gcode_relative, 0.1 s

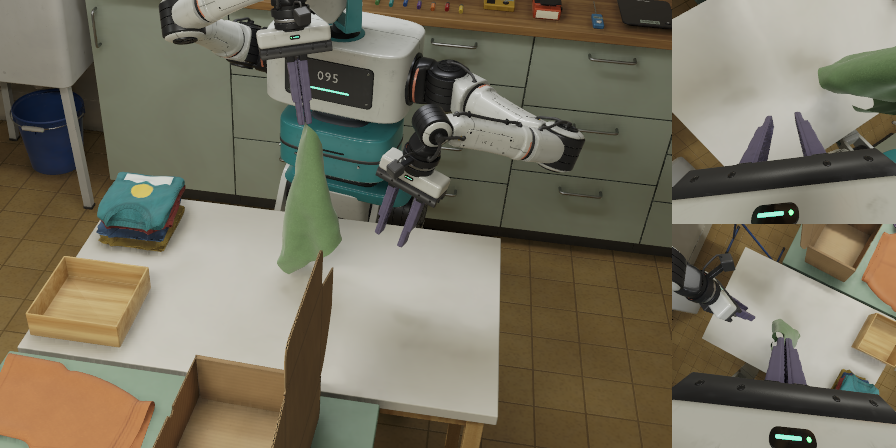R 425 58 378, 19 23 -96, 51 -86 -10, 2. L 407 241 151, 2 -21 -98, -18 -96 20, 40. Base. Camera 1752 593 1184, -76 -27 -59, -35 93 3

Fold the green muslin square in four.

T1 G91 G1 X0.0 Y0.0 Z0.0 A0.0 B0.0 C0.0 S0.0
T2 G91 G1 X-0.1 Y-0.4 Z0.0
M100 (base) 0.0 0.0 1.9
